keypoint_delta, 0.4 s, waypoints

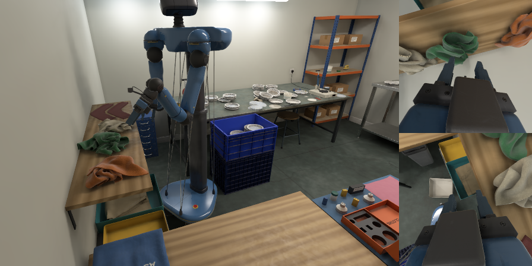R -323 495 1230, -10 81 -58, -97 -20 -11, 49. L -353 421 1008, -59 73 -34, 10 -35 -93, 50. Base. Camera 1676, -1 44 90, 100 2 0

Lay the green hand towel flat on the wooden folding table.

R500500500 L465499497514512499489491500 B500500500
